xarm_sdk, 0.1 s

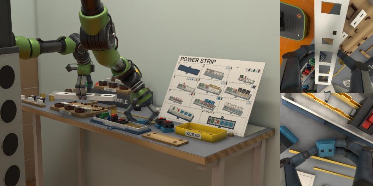R 563 -215 1, 0 0 -100, -17 99 0, 37, tips 0 -28 129, 12 27 130, -12 27 130. L 565 52 107, -1 0 -100, 99 16 -1, 51, tips 0 34 145, 12 -34 146, -12 -34 146. Base. Camera -957 -877 444, 90 40 -18, 40 -92 0
right.set_servo_cartesian([563.4, -215.5, 0.8, -180.0, 0.1, -170.3])
right.set_gripper_position(251)
right.move_thumb(0.0, -27.5, 128.7)
right.move_index(11.5, 26.7, 130.2)
right.move_middle(-11.5, 26.9, 130.3)
left.set_servo_cartesian([564.8, 52.2, 107.0, -179.6, 0.0, 99.4])
left.set_gripper_position(345)
left.move_thumb(0.0, 33.9, 145.2)
left.move_index(11.5, -34.4, 145.8)
left.move_middle(-11.5, -34.5, 145.8)
base.move(0.0, 0.0, 0.0)

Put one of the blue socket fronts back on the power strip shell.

right.set_servo_cartesian([563.5, -215.5, 1.0, -180.0, 0.2, -170.3])
right.set_gripper_position(150)
right.move_thumb(0.0, -22.0, 126.6)
right.move_index(11.5, 22.2, 128.8)
right.move_middle(-11.5, 23.2, 129.4)
left.set_servo_cartesian([564.9, 52.2, 107.2, -179.6, 0.0, 99.4])
left.set_gripper_position(247)
left.move_thumb(0.0, -1.0, 133.2)
left.move_index(11.5, -4.6, 136.4)
left.move_middle(-11.5, -6.4, 137.8)
